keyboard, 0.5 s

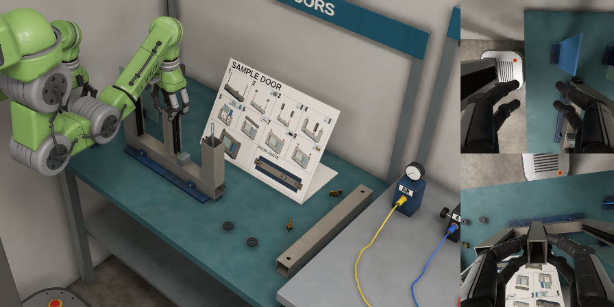R -160 1098 1495, -1 100 -1, -68 0 73, 24, tips 18 -20 145, 18 21 146, -18 20 145, -18 -20 145. L -451 1159 1587, 0 100 0, 67 0 74, 57, tips 18 37 146, 18 -37 146, -18 -37 146, -18 36 146. Base. Camera 2121, 1 64 77, 100 -1 0

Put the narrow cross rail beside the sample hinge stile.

R> d21 f26 w16 q4 x15
